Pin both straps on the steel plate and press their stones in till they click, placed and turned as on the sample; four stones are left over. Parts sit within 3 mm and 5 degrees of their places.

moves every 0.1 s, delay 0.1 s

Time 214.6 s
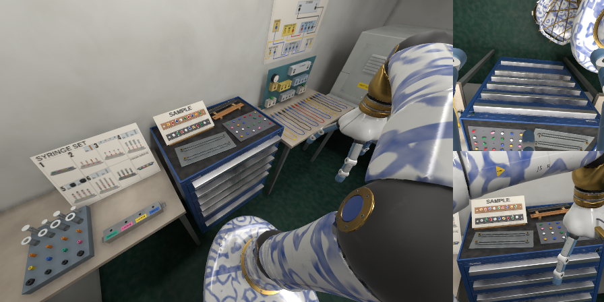C548 R581582323500600500402500482142t500418647i571541647m429541647e536530256

hold
B501498502
B503493506
B506486513
B509479520
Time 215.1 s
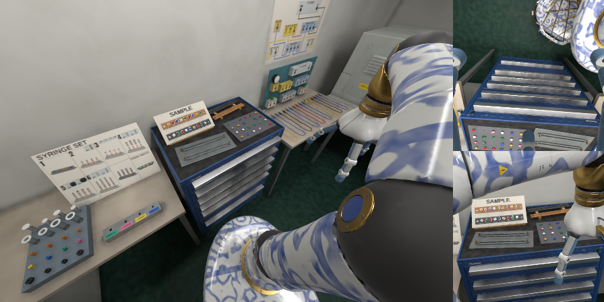C548 R581582323501600500402501482142t500418647i571541647m429541647e536530255

B512472526
B515465532
B519459538
B522453544
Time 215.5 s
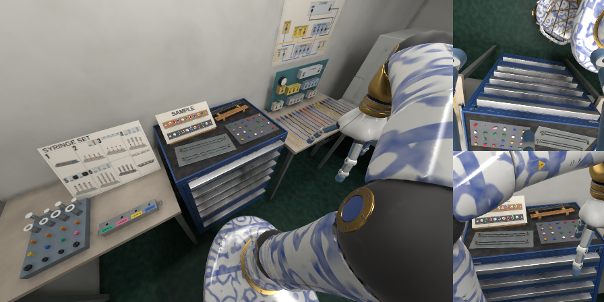C548 R581582323501600500402501482142t500418647i571541647m429541647e534530255

B523449548
B526444552
B528441555
B529438558
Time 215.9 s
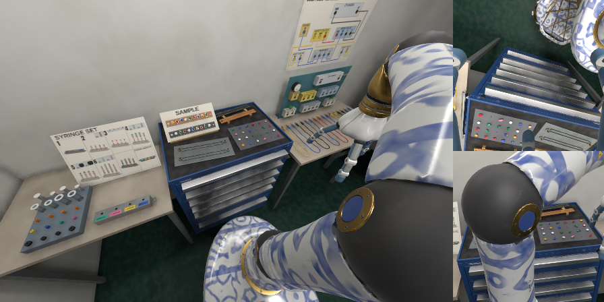C548 R581582323500600500402500482142t500418647i571541647m429541647e533530254

B530435561
B531434562
B532434562
B532434561
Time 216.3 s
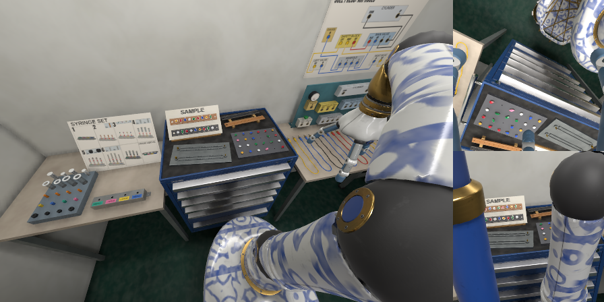C548 R581582323500600500402500482142t500418647i571541647m429541647e533530254

B531435561
B529438559
B528440557
B527441554
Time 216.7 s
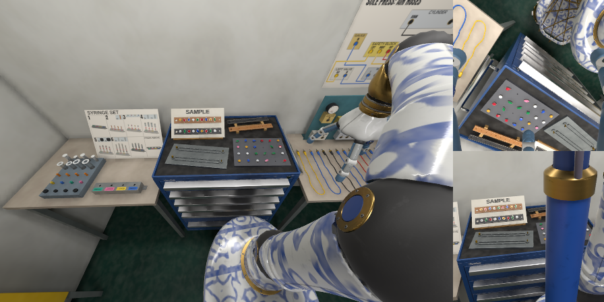C548 R581582323501600500402501482142t500418647i571541647m429541647e537530256

B525446550
B523451546
B520457540
B517462535
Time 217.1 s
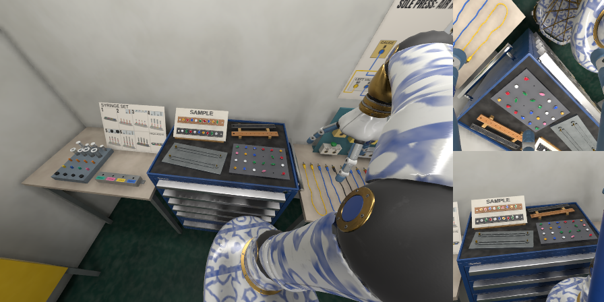C548 R581582323500600500402500482142t500418647i571541647m429541647e536530256

B514468529
B511474524
B507482517
B504490510
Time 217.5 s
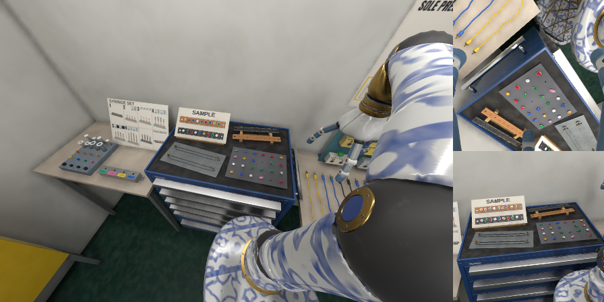C548 R581582323500600500402500482142t500418647i571541647m429541647e535530255

hold
hold
hold
hold
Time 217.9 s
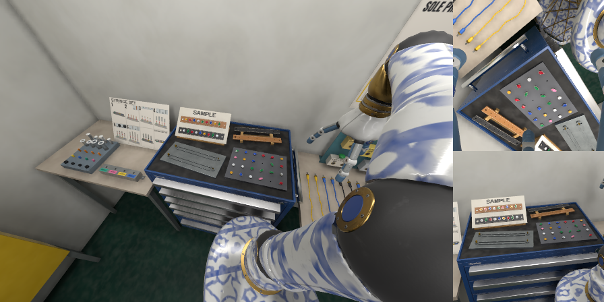C548 R581582323500600500402500482142t500418647i571541647m429541647e536530256

hold
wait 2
R500501500e500495499
Re500489499
Re500485498
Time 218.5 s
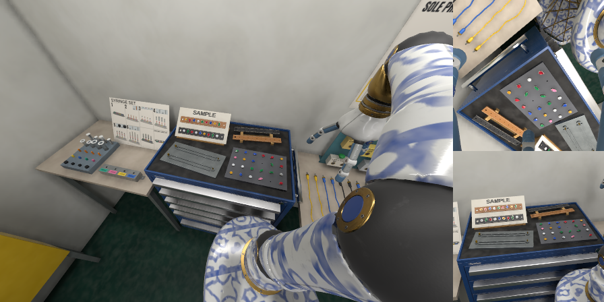C548 R581583323500600500402500482142t500418647i571541647m429541647e536529255

Re500483498
Re500482499
Re500482499
R500499500e500484499
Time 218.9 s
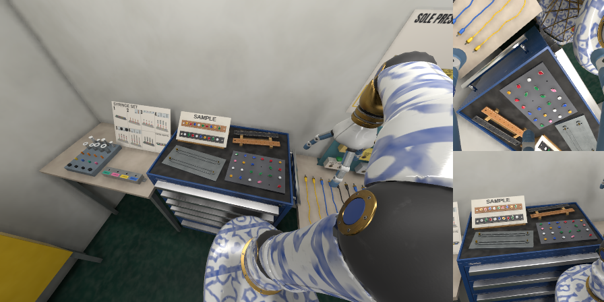C548 R581590323500600500402500482142t500418647i571541647m429541647e536530255

Re500487500
hold
Re500495500
hold
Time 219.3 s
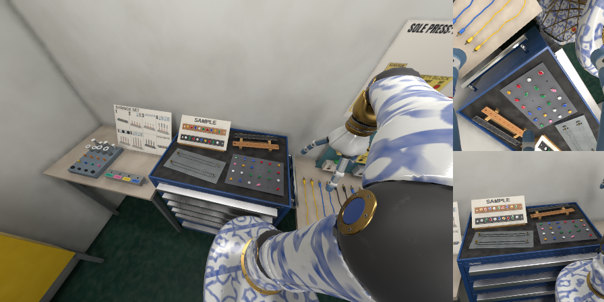C548 R581595323500600500402500482142t500418647i571541647m429541647e536530255

hold
hold
hold
R495503511500503500500t500504500i496498500m504498500
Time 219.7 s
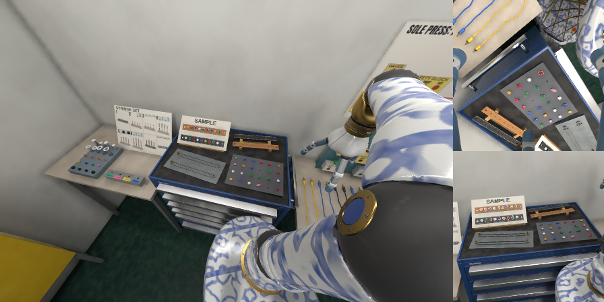C548 R581596323500600500402500482142t500418647i571541647m429541647e536530255

R489507525500506500500t500510500i492495500m508495500
R483512539500509500500t500512500i490494500m510494500
R479515547500512500500t500510500i491495500m509495500
R477517551500514500500t500507500i491495500m509495500
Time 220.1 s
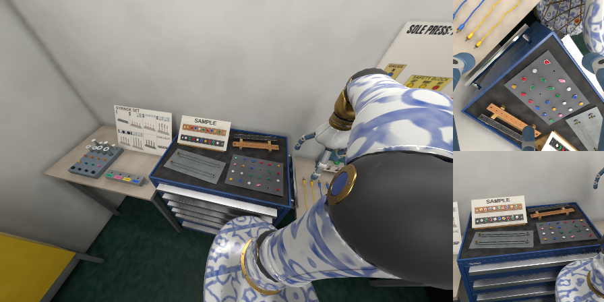C548 R575600335500600500400500493126t500429647i562535647m439535647e537529262

R477517552501516500500t500505500i491495500m509495500
R477518553501517500500t500505500i491495500m509495500
R477518552501517500500t500506500i491495500m509495500
R477519551501517500500t500507500i491495500m509495500
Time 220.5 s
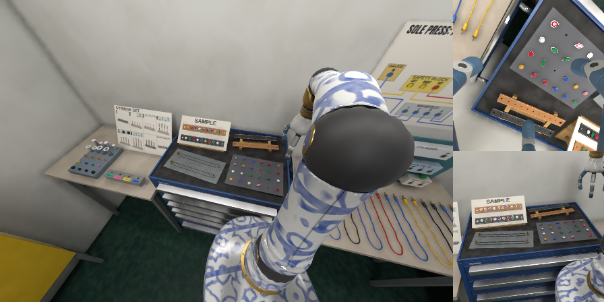C548 R565607357500600499401501516105t500437647i551530647m449530647e537530280

R477520551502517500500t500508500i491494500m509494500
R478523550501516500500t500508500i496498500m504498500
R478526549501516500500t500508500i496498500m504498500
R478529549501516500500t500508500
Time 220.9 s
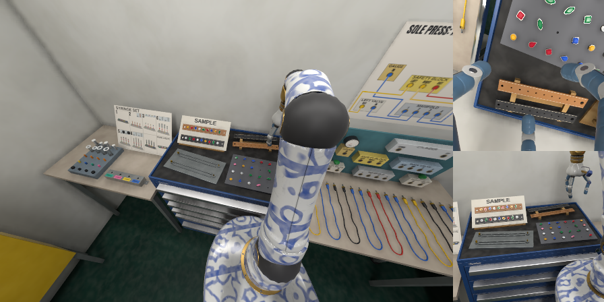C548 R555616378500600499408501539086t500446647i543525647m457525647e535536299

R479531547502515500500t500499500i495497499m505497499
R480533545502511500500t500510498i483490496m517490496
R482533541502508500500t500501500i499499500m501499500
R485528533t500512499i492495499m508495499
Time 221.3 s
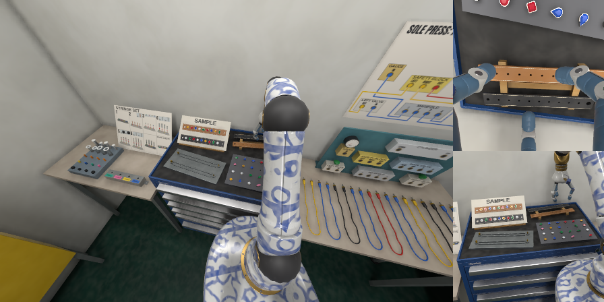C548 R546630397500600499417501556065t500454646i533519645m467519645e532547318

R490521523501502500500t500499500i508505501m492505501
R496511511
R499503504i507504501m493504501
hold
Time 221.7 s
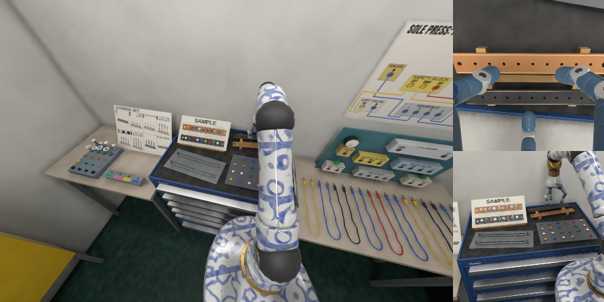C548 R543637405500600499419501559072t500455646i538522646m462522646e530556327

hold
R498512495t500503500i498498500m502498500
R496525491t500505501i496497500m504497500
R495531490
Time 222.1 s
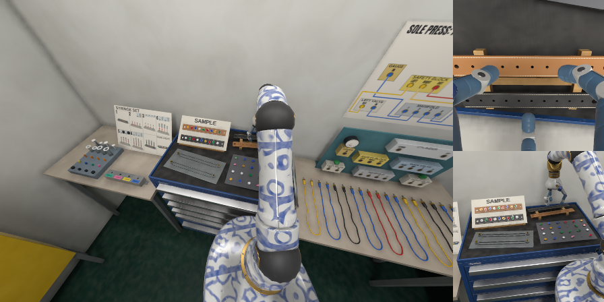C548 R542641404500600500419500559073t500455646i539522647m461522647e530555327

R495530492t500501500i498499500m502499500
R497526495t500507498i491495498m509495498e495504503
R499519498t500502500i498499500m502499500e496505504
R500510499t500505499i494497499m506497499e498503502
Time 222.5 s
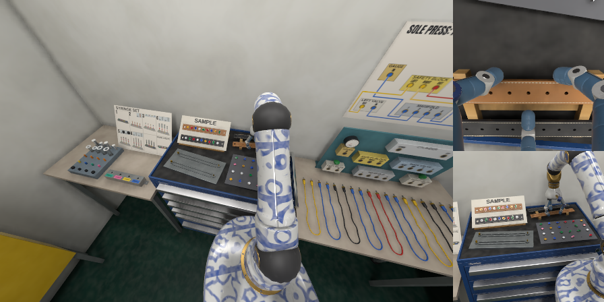C548 R541653401500600500419500559060t500461646i533519646m467519646e529556328

Rt500498501i502502501m498502501
hold
hold
Rt500503500i498498500m502498500
Rt500509500i492495500m508495500
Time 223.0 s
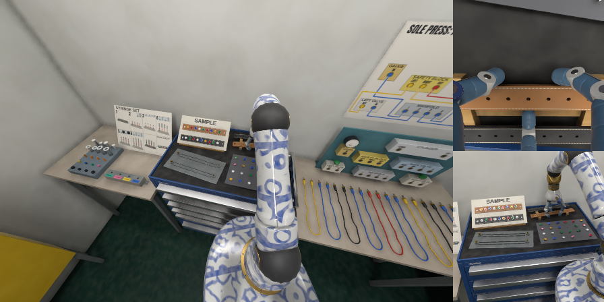C548 R541654401500600500419500559062t500461647i533520647m467520647e528557328

Rt500502500i498498500m502498500
Rt500505499i493496498m507496498
Rt500505499i493496498m508496498
Rm508496498
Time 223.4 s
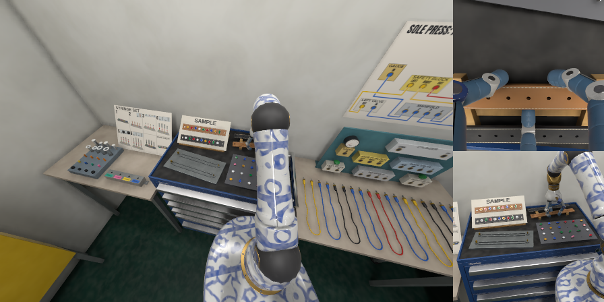C548 R541654401500600500419500559050t500466646i528516646m471516646e528557328

R500498500t500505499
R499488499i494498499m508495498
R497475496t500504499i495499499
R491464483500501500500
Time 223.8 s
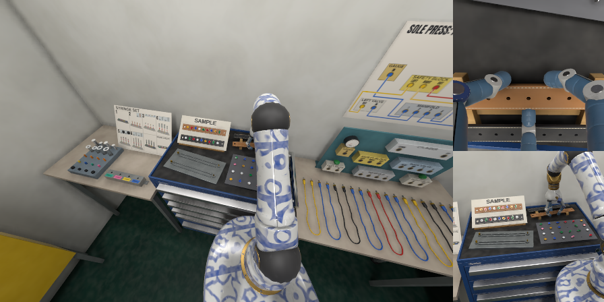C548 R540652401500600500419500559046t500469646i526513646m472516646e528556327

R483460469500502500500i495500499
R477457461500503500500m507495498
R474457459500503500500
R467461463499504500500
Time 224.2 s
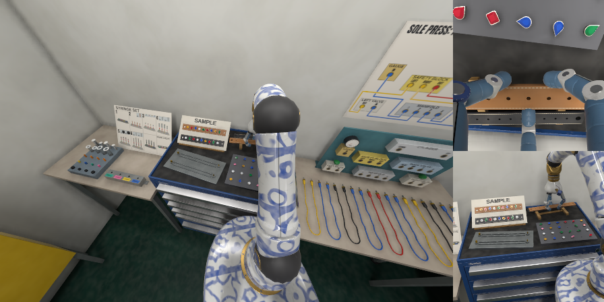C548 R534636390500600501421500561045t500469646i526513646m472516647e526544314

R458465468499505501500
R448474480499506501500
R442483491498506500500
R436491500498506500500
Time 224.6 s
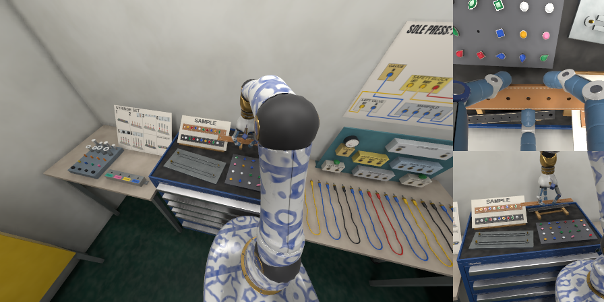C548 R518622377500600502425499566045t500469646i525513646m472516647e523536298

R436497506499505500500i495501499
R435500508500505501500
R437502509500505501500
R443509508500504501500
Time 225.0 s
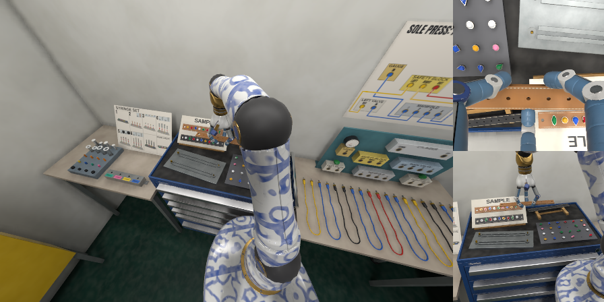C548 R491619378501600500431500572045t500469646i525514646m471516647e514539302

R452517507500503501500
R465525504501502501500e478515510
R477530503501502500500e482512507
R486531502
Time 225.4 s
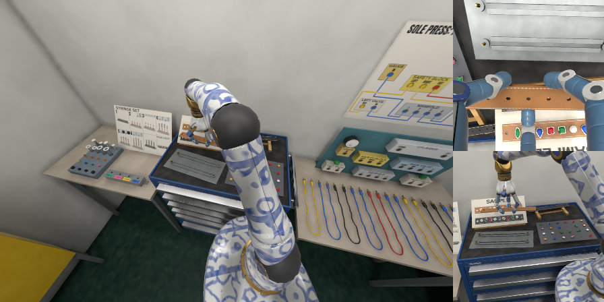C548 R470626380500600499435501576045t500469646i525514646m471516647e504547308

R491530502
R493527501
R494523500
R496513500
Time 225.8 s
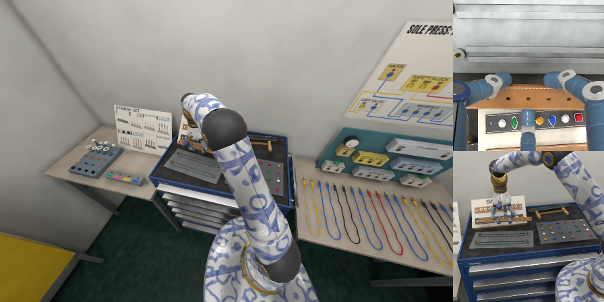C548 R465639381501600500436501577045t500469646i525514646m471516647e499551311

R499504500
hold
hold
R494504490
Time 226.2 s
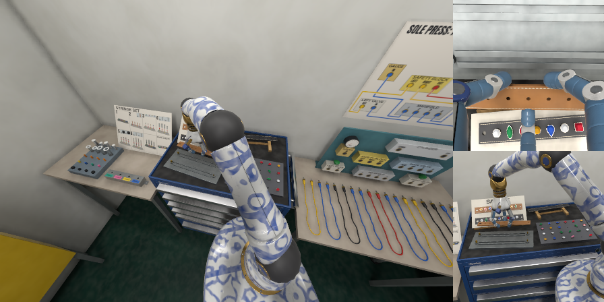C548 R464642381500600500436500576045t500469646i525514646m471516647e498552312

R489509480t500503499m509496497
R489515482
R494518490
R498513496
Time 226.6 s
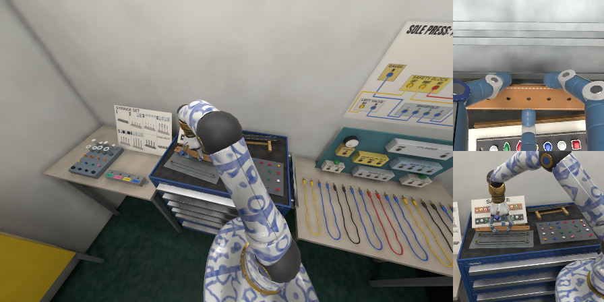C548 R460647375500600500436500576045t500470646i525514646m472517647e497551310

hold
R500500499
hold
hold
R500501500
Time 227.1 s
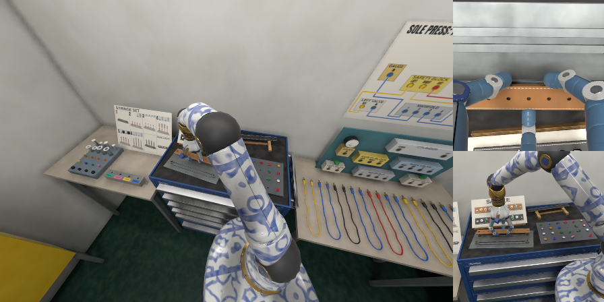C548 R460650374500600500436500576045t500470646i525514646m472517647e496552310

R500503501
R500505501
R500506500
R500506500t500502499i496502499m508494497
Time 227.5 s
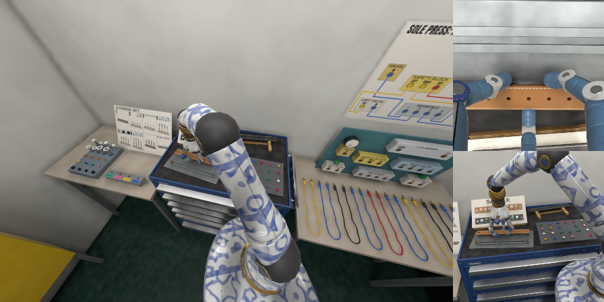C548 R460651374500600500436500576045t500470646i525514646m472517647e496552310

R500505500
R500503500
Rt500504499i495498499m508496498
hold
hold
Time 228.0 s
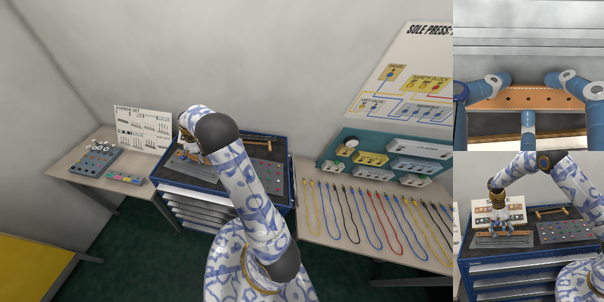C548 R460653374500600500436500576045t500469646i525514646m471516646e495553311

Rt500502499i497499499m507496498
Rt500498500i502502500m502499499
Rt500493501i507505501m496502500
Rt500492501i508506501m494503500
Rt500492501i509507501m494504501
Rt500496500i508506500
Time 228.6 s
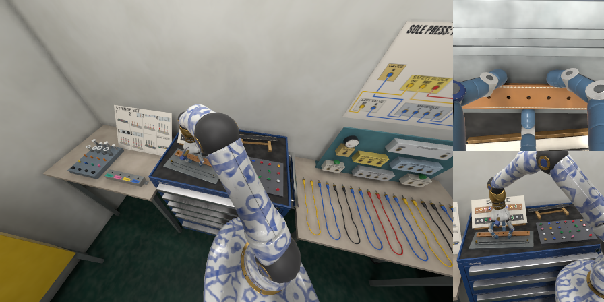C548 R460653374500600500436500576056t500462647i529516646m468518646e495553311

R500501500t500499500i508506501
Rm498502500
R500495500
R500485500
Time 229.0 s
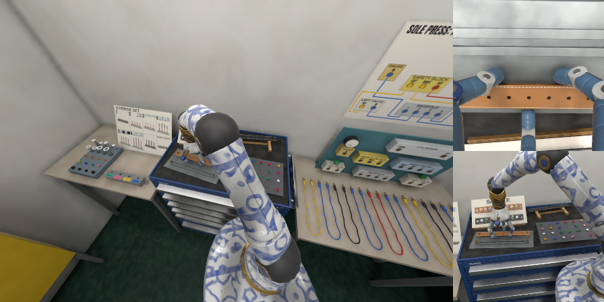C548 R460653374500600500436500576064t500460647i535521646m466520647e495553311

R506472502i500499500
R517463504500499500500i497498500m500499500
R531465506501498500500
R545477505501497500500
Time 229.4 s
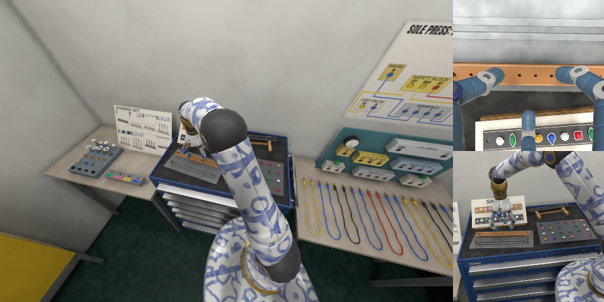C548 R465641375500600501435499576065t500460647i536521647m465520647e499549308

R554489507501496500500m501500500
R557496510501496500500
R556499514500496499500
R555500519501495499500
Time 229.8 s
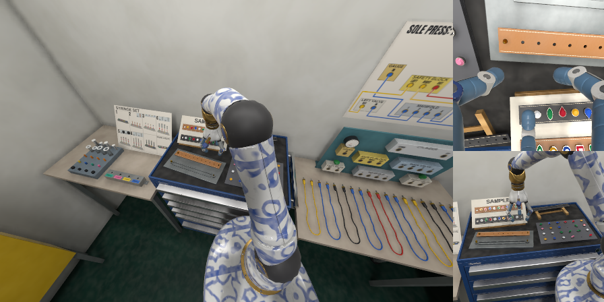C548 R487636379499600503431498572064t500460647i535520647m466520647e510543306

R554500524501495499500
R551500528501496499500e512508516
R548500532501496499500e511511520
R546500535502496499500e513514524
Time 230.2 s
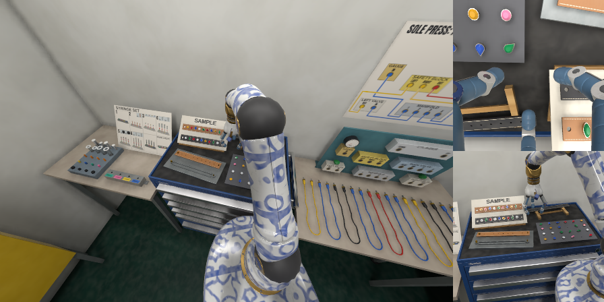C548 R509636390500600504426497567064t500460647i535520647m466520647e517544311

R546500537502496499500
R544501538502496499500
R542500539502496499500
R542500538502497500500
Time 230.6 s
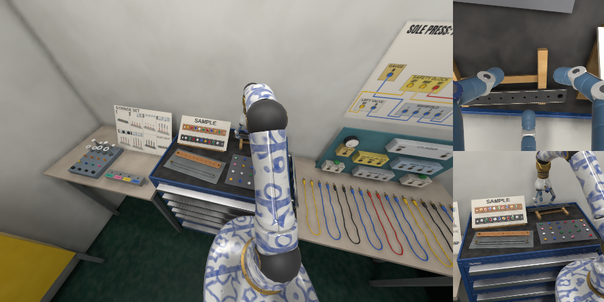C548 R528636406501600505422497562064t500460647i535520647m466520647e524552323

R537500533501497500500
R528501524
R517500514
R507500506
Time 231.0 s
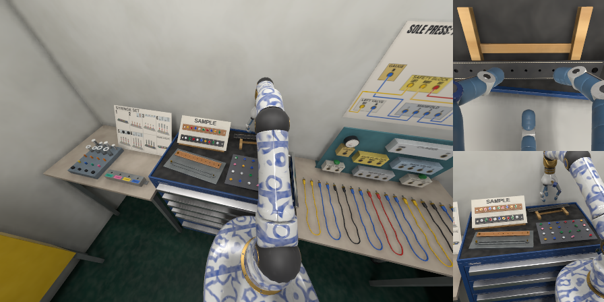C548 R542636419500600506420497559064t500460647i535520647m466520647e532564334

hold
hold
hold
R500513499498500500500
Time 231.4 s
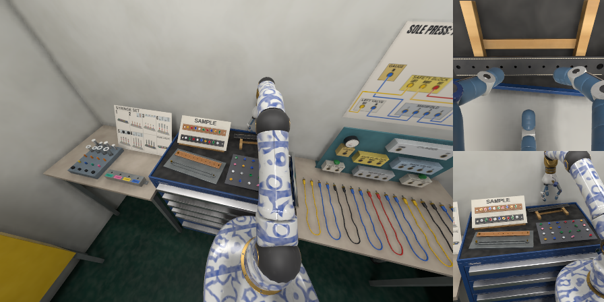C548 R543636420500600506420496560064t500460647i535520647m466520647e533566335

R499526498496500500500
R498533498496500500500
R498532498497500500500
R499527498
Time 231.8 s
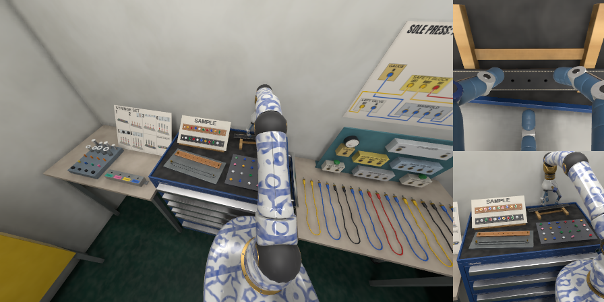C548 R543647419500600501420499560064t500460647i535520647m466520647e533569338

R500521499
R500510500
R500503500
hold
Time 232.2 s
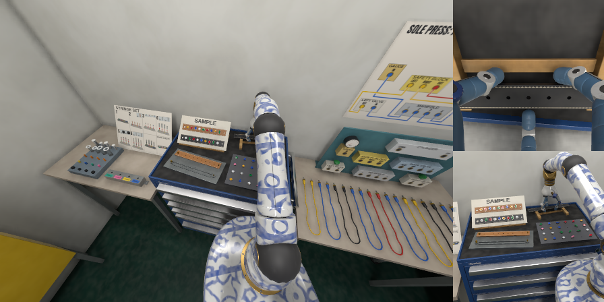C548 R542654419500600501420500560064t500460647i535520647m466520647e533572340

hold
Rt500503500i497498500m502499500
Rt500509500i492495500m507496500
Rt500503500i498499499m502499500
Rt500505499i494496498m506496499
Rt500506498i492495497m508495498
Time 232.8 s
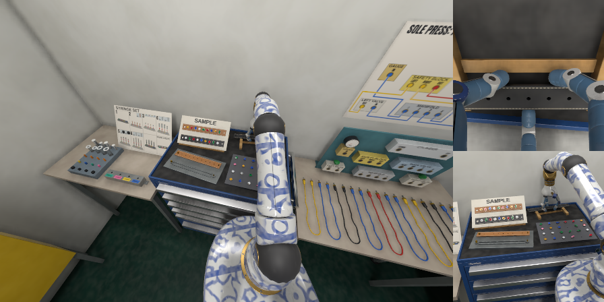C548 R542654419500600501420500560053t500466647i530517646m470518646e533572340

Rt500505500i496498500m504498500
Rt500499500i497499501m499501500
Rt500501500i499501500m503498499
Rt500504498i495498498m508495497
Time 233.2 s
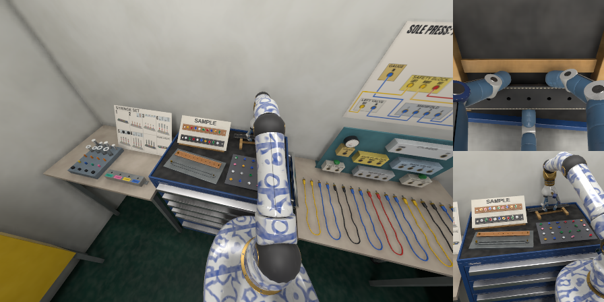C548 R542654419500600501420500560049t500468646i527515646m470517646e533572340

Rt500505499m508495498
R500498500i494497498
R499488498i495499499m508496498
R497478494
R489477478
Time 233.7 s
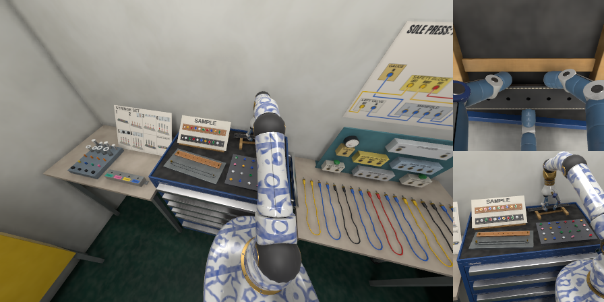C548 R542653418500600501420500560045t500470646i526513645m471517646e533571339

R480481460500501500500m508495498
R473484449499503501500
R470485447499504501500i495500499e481459458
R465488450499505500500e481466459
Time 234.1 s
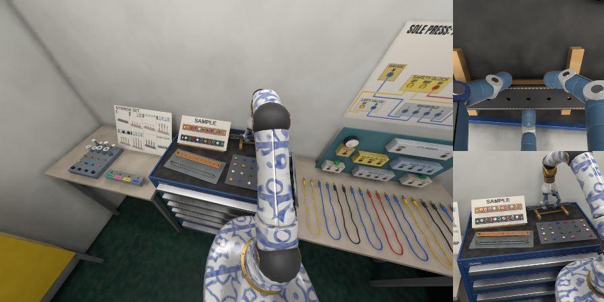C548 R535644404500600501421499561045t500470646i526513645m472517646e528555327

R458490455499505500500i496499499m508496498
R452492461499505500500t500503499
R447495468498506500500
R442497475498506500500
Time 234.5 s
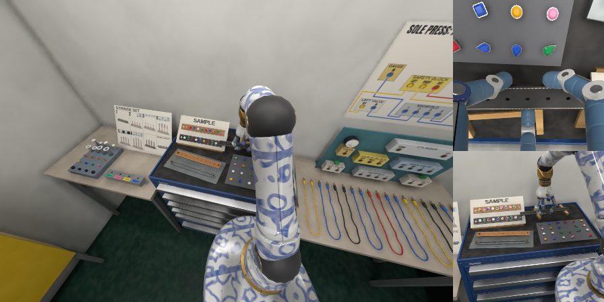C548 R519640385500600502425499567044t500470646i525512645m471516647e521543310

R439499479499506501500
R440499482499506501500
R441500482499505500500
R440500483500505500500
